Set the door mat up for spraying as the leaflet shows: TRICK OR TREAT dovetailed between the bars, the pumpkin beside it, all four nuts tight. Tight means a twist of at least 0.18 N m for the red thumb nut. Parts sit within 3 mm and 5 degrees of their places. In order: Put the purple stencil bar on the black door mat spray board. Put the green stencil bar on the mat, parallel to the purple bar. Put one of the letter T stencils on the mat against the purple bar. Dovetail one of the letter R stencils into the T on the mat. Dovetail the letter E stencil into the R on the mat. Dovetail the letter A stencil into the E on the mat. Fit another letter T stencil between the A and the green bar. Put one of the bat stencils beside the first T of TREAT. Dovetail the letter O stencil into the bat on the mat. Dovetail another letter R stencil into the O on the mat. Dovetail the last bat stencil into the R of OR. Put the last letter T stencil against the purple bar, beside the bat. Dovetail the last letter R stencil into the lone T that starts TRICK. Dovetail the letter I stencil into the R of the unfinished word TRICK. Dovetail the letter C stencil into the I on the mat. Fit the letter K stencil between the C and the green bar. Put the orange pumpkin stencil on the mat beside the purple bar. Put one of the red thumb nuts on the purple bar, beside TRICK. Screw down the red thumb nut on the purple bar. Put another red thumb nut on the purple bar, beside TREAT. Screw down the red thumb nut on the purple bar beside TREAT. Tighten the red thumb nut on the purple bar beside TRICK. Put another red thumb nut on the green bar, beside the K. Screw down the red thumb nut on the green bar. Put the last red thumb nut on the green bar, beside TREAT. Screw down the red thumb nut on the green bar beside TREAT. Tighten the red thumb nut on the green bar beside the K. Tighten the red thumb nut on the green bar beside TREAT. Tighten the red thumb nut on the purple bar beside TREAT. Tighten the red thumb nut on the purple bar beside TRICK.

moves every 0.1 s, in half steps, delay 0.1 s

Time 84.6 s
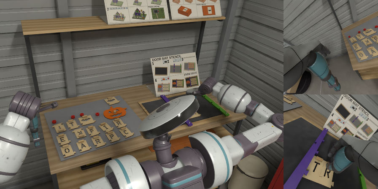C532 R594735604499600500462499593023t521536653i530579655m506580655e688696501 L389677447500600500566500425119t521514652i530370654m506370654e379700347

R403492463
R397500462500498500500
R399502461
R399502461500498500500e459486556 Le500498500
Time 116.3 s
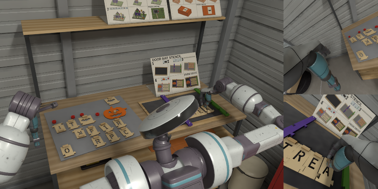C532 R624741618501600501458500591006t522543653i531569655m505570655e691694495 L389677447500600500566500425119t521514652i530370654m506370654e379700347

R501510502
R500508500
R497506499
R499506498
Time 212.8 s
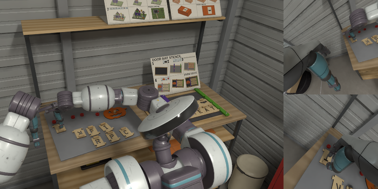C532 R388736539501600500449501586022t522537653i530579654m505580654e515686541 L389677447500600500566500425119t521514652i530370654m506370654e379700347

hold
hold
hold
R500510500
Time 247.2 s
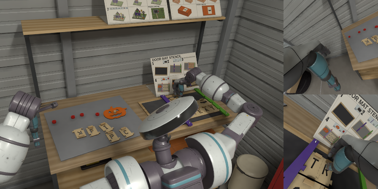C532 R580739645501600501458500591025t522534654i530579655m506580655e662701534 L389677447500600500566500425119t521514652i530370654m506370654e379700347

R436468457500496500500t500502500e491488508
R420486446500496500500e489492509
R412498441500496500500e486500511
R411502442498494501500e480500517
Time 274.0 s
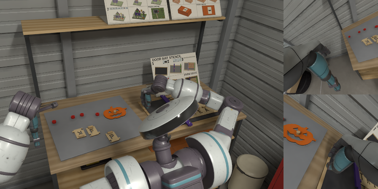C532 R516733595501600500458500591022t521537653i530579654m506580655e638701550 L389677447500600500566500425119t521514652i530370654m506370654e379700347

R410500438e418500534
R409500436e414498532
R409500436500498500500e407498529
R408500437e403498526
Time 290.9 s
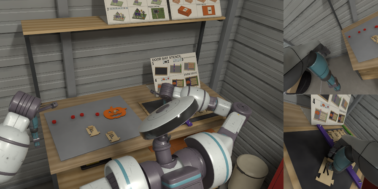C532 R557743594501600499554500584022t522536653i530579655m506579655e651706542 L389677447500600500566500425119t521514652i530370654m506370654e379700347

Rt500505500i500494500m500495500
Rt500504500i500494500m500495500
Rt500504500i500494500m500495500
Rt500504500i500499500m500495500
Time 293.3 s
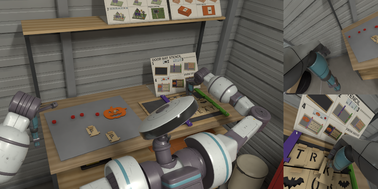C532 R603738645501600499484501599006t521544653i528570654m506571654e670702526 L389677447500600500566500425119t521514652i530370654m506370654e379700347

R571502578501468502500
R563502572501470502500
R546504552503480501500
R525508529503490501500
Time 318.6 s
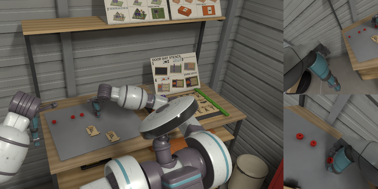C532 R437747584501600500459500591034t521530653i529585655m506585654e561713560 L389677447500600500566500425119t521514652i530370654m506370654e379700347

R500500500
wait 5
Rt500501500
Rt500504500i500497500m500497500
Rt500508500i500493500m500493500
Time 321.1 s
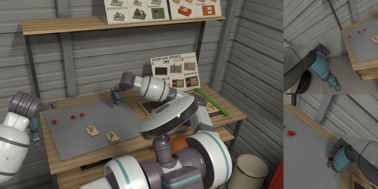C532 R470732599500600501448500586012t522543652i529574653m505576653e591708562 L389677447500600500566500425119t521514652i530370654m506370654e379700347

R599500550500490500500e589502485
R597500548500490500500e587504482
R597498551500490500500e584500479
R597500551497490499500
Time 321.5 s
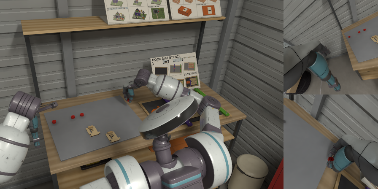C532 R491732609500600501442499581012t522543652i529575653m505575653e611709559 L389677447500600500566500425119t521514652i530370654m506370654e379700347

R595500552497490499500
R594500555500490500500
R594500558500490500500e563494476
R591500557500490500500
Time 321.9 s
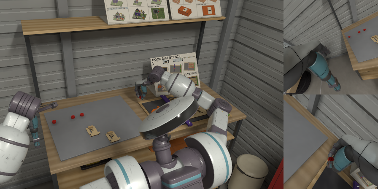C532 R512732621501600501436500576013t522543652i529576654m505575653e627709554 L389677447500600500566500425119t521514652i530370654m506370654e379700347

R591500557500490500500
R592502559500490500500
R591500561500492500500
R590500560500492500500t501519494i500484495m501494498e528496485
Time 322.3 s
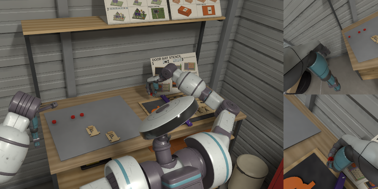C532 R532732634500600501430500571013t522543652i530577654m505575653e637709550 L389677447500600500566500425119t521514652i530370654m506370654e379700347

R587504557500490500500e523492488
R583504555500490500500
R563514541500494500500
R532524522
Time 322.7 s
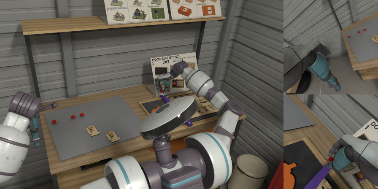C532 R551733646500600500425500566013t522542652i531577654m505575653e642708547 L389677447500600500566500425119t521514652i530370654m506370654e379700347

R510524508
hold
R500500500502500499500
hold
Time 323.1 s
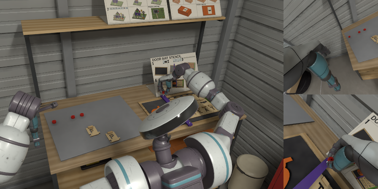C532 R553736647500600501425500566013t522542652i531576654m505575653e643709547 L389677447500600500566500425119t521514652i530370654m506370654e379700347

hold
R499504498
R499506498500498500500
R501508497
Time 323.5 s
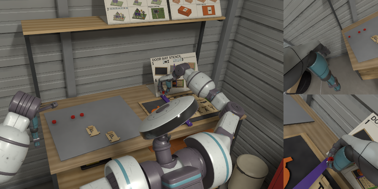C532 R553737647500600501425500566013t522542652i531576654m505575653e643709547 L389677447500600500566500425119t521514652i530370654m506370654e379700347

R499506498
R500508500
R500508500
R500510500
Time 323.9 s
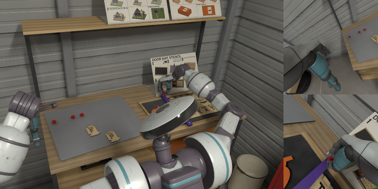C532 R553738647500600501424500565013t522542652i531576654m505575653e643710546 L389677447500600500566500425119t521514652i530370654m506370654e379700347

R500510500
R500500500
hold
hold
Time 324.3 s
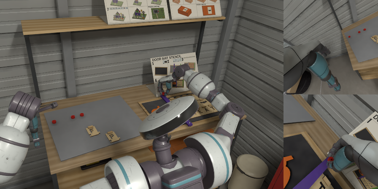C532 R553739647500600501424499565013t522542652i531576654m505575653e643710546 L389677447500600500566500425119t521514652i530370654m506370654e379700347

hold
hold
hold
Ri498485495m501493497
R500502500
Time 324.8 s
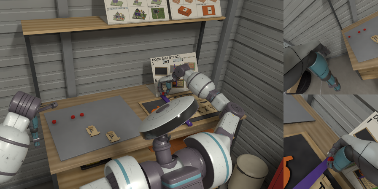C532 R553739647500600501424500565013t522542652i531576654m505575653e643710546 L389677447500600500566500425119t521514652i530370654m506370654e379700347

R500504500
hold
R500506500
hold
hold
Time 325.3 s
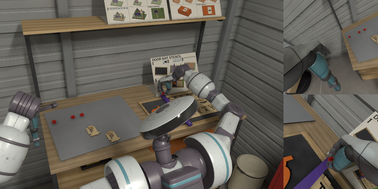C532 R553739647500600501424499565013t522542652i530577654m506575653e643711546 L389677447500600500566500425119t521514652i530370654m506370654e379700347

R500504500
R502502499
R500502500
R498500501
R498500504
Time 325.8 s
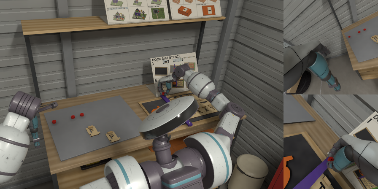C532 R553739647500600501424499565013t522542652i530577654m506575653e643711546 L389677447500600500566500425119t521514652i530370654m506370654e379700347

R499502503
R500504500
hold
R500506500
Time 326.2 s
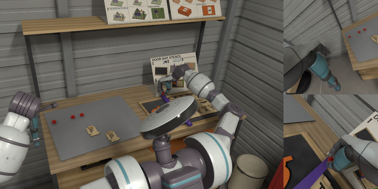C532 R553739647500600501424499565013t522542652i530577654m506575653e643711546 L389677447500600500566500425119t521514652i530370654m506370654e379700347

hold
R503504501
R504502500
R503502501
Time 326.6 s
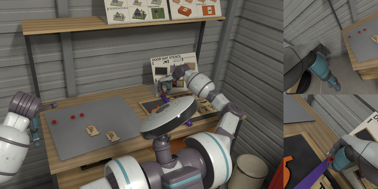C532 R553739647500600501424499565013t522542652i530577654m506575653e643711546 L389677447500600500566500425119t521514652i530370654m506370654e379700347

R503500501
R503500498
R503502498
R502504499
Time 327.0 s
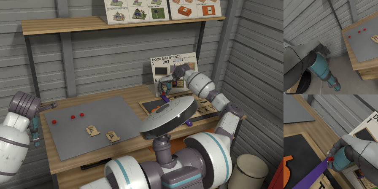C532 R554739647500600501424500565013t522542652i530577654m506575653e643711546 L389677447500600500566500425119t521514652i530370654m506370654e379700347

hold
R497506499t500519494m501493497
hold
R500504500
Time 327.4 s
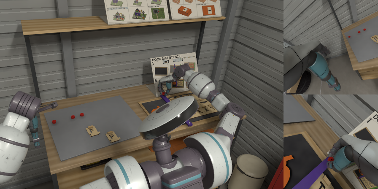C532 R554739647500600501424499565013t521541652i530576654m506574652e643711546 L389677447500600500566500425119t521514652i530370654m506370654e379700347

R499502498
R496502498
R496500498
R495500499
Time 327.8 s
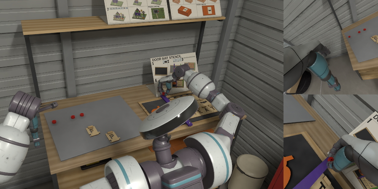C532 R553739647500600501424499565014t521541653i530576654m506574652e643711546 L389677447500600500566500425119t521514652i530370654m506370654e379700347

hold
R498504501
R500504500
R500506500
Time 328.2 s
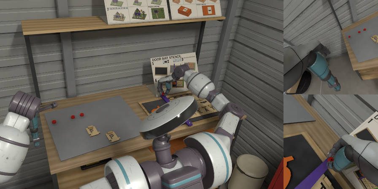C532 R553739647500600501424500565014t521541653i530576654m506574652e643711546 L389677447500600500566500425119t521514652i530370654m506370654e379700347

R500506500
R500506500
R500506500
R500506500
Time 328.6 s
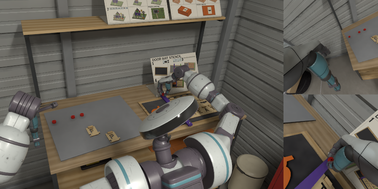C532 R553740647500600501424500565014t521541653i530576654m506574652e643711546 L389677447500600500566500425119t521514652i530370654m506370654e379700347

R500506500
R499506498
R500508500
hold
R500510500498500501500t502520493
hold
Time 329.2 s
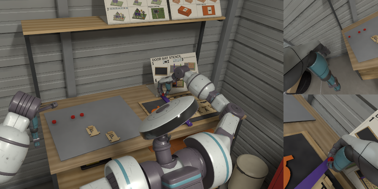C532 R553741647500600501424499565014t521541653i530576654m506575653e643712546 L389677447500600500566500425119t521514652i530370654m506370654e379700347

R500508500
hold
hold
R500502500500500500500
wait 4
R498502501500514500500
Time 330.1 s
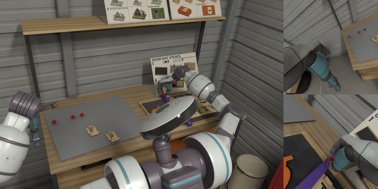C532 R553741647499600501424499565014t521541652i530576654m506575653e643712546 L389677447500600500566500425119t521514652i530370654m506370654e379700347

R498502501500530500500
R498502501500536500500
R498502501500534500500
R498502501502534499500
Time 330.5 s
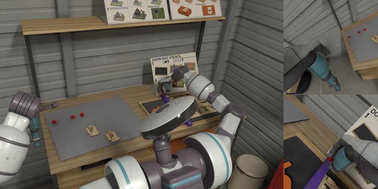C532 R553741647499600501437499577014t520541653i530576654m506575653e645712545 L389677447500600500566500425119t521514652i530370654m506370654e379700347

R498502501502536499500t503521493m501493496
R499502503500536500500
R499502503500532500500t503516495i499490496m501495497e497496502
R498502501502520499500t500505499i500497499m500498500
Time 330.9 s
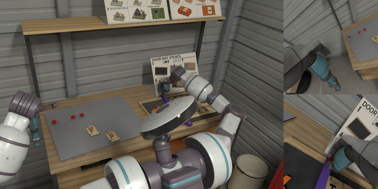C532 R553741647499600501459499591014t521541653i530575654m506574652e645712545 L389677447500600500566500425119t521514652i530370654m506370654e379700347

Rt499500500i500501500m500500501
Rt500499500m500501500
Ri500501500m500501500
Rt500500499i500501500m500501500
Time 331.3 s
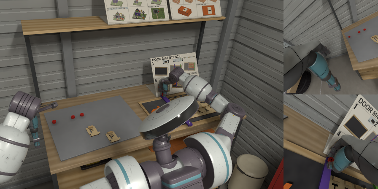C532 R552741647499600502467498594017t520539653i530577654m506576653e644711546 L389677447500600500566500425119t521514652i530370654m506370654e379700347

Rt500498500i500503500m500503500
R501500502t500494500i500506500m500507500
Rt501493501i500507501m500509501
Rt501495500i500504500m500505501
R500498500497500499500t501499500i500501500m500501501
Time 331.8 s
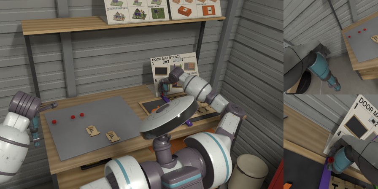C532 R552741647499600502467498594029t520533653i530583654m506582653e644711546 L389677447500600500566500425119t521514652i530370654m506370654e379700347

R498496501490500495500
R499494503483500492500
R497494502487500494500
hold
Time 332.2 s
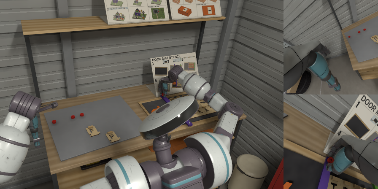C532 R552740647502600495467506594031t521532653i530584654m506584654e640710548 L389677447500600500566500425119t521514652i530370654m506370654e379700347

hold
hold
hold
R498502501498498501500
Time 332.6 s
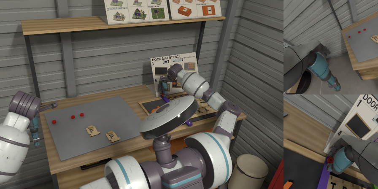C532 R553740647503600493467508594031t521532653i530584654m506584654e639710549 L389677447500600500566500425119t521514652i530370654m506370654e379700347

R500504500
hold
R500500500
hold
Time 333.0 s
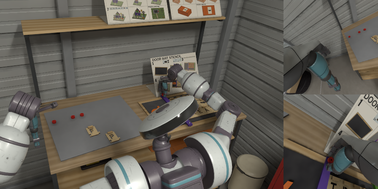C532 R552740647503600492466509594031t521532653i530584654m506584654e639710549 L389677447500600500566500425119t521514652i530370654m506370654e379700347

hold
R511500495
R524498493500502500500
R532498495
R533500496i500498500
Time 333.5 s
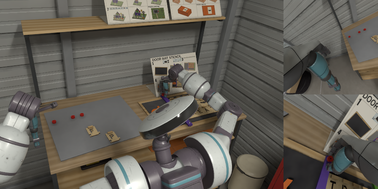C532 R554740646503600492467508594032t521532653i530586654m506584654e641710548 L389677447500600500566500425119t521514652i530370654m506370654e379700347

R530502488i499495500
R526502477i499493499
R516502469i499490499e531494481
R503502463i500488498e524492485
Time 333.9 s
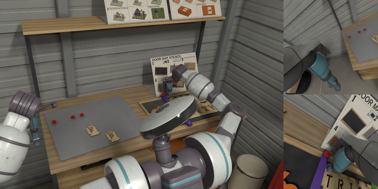C532 R561740645503600492468508594034t521532653i529591656m506584654e646710545 L389677447500600500566500425119t521514652i530370654m506370654e379700347

R486500466i501490498
R477502474i501497499
R474502485i501503500
R474502492i500505501
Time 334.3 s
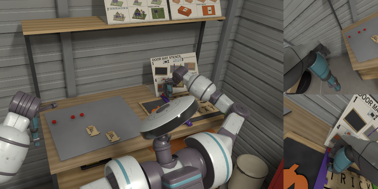C532 R558740637503600492467508594028t521532653i530579653m506584654e649709543 L389677447500600500566500425119t521514652i530370654m506370654e379700347

R473500491
R469502488500498500500i500504501
R463504492m502502501
R461506501m502505502
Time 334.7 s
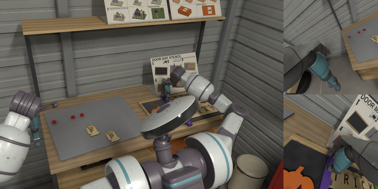C532 R555739636503600493468508595028t521532653i530583654m505580653e647709544 L390677447500600500566500425119t521514652i530370654m506370654e379700347

R464508515m501508503
R476508526
R489506532m500508502
R501502532m500504501
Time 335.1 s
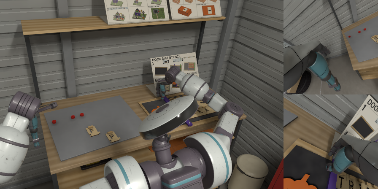C532 R547740638503600492467508594031t521532653i530584654m507584655e641710547 L389677447500600500566500425119t521514652i530370654m506370654e379700347

R512498528e497494502
R522498524
R528500516m499499500
R529502508m499497499
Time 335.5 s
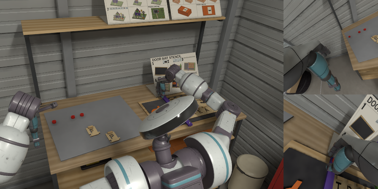C532 R549740644503600492467509594033t521532653i530584654m507589656e639709549 L389677447500600500566500425119t521514652i530370654m506370654e379700347

R529500508m499496499
R527498509m499496499
R530500507i500498500m500497499
R533500501
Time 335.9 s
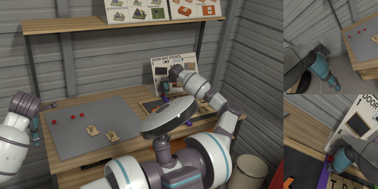C532 R554740646503600492467508594033t521532653i530587655m505585655e641710547 L389677447500600500566500425119t521514652i530370654m506370654e379700347

R533500489i499494499
R526500477i499492499
R513502468i499491498
R500500462i500490498
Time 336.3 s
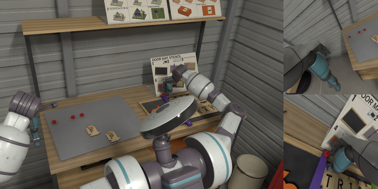C532 R561740645503600493467508594033t521532653i529589655m506584654e646709545 L389677447500600500566500425119t521514652i530370654m506370654e379700347

R488500465
R476500472e505496497
R472502484i501502500e495496503
R473500493i501503501e488500507
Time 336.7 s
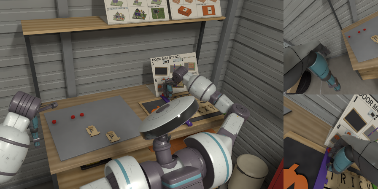C532 R559740638503600493467508594028t521532653i529579653m506584654e649709543 L389677447500600500566500425119t521514652i530370654m506370654e379700347

R474500492i500504501e488502507
R471504487i500503501m501502501e490504506
R464506491e483502510
R462506500m501505502
